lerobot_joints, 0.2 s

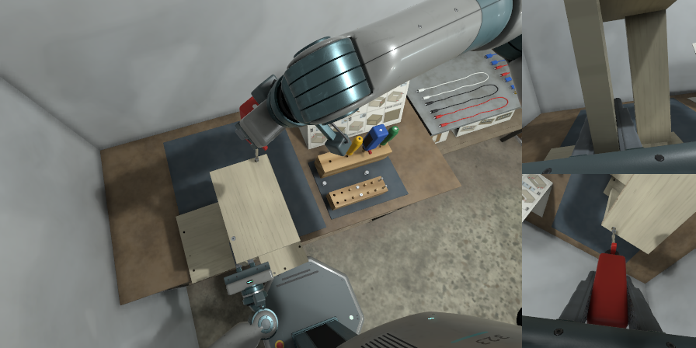R joints 106 9 -84 110 80 -86 76, 553 115 1362, 42 21 -88, -44 90 0, 42. L joints -2 46 -71 124 99 75 101, 424 221 1030, 100 1 0, 1 -100 0, 18. Torso joints 929. Base. Camera 292 183 1810, 33 -11 -94, -31 -95 0
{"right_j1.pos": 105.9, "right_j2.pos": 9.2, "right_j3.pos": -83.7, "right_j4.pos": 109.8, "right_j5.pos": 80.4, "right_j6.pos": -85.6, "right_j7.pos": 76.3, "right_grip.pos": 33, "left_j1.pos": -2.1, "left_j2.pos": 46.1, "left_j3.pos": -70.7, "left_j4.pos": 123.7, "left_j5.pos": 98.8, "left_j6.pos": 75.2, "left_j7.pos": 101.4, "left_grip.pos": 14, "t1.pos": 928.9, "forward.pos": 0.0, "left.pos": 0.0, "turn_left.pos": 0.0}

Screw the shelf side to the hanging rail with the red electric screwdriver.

{"right_j1.pos": 105.4, "right_j2.pos": 8.9, "right_j3.pos": -84.8, "right_j4.pos": 110.2, "right_j5.pos": 78.7, "right_j6.pos": -85.7, "right_j7.pos": 78.1, "right_grip.pos": 25, "left_j1.pos": -2.1, "left_j2.pos": 46.0, "left_j3.pos": -70.5, "left_j4.pos": 124.3, "left_j5.pos": 99.7, "left_j6.pos": 75.4, "left_j7.pos": 100.6, "left_grip.pos": 0, "t1.pos": 928.3, "forward.pos": 0.0, "left.pos": 0.0, "turn_left.pos": 0.0}
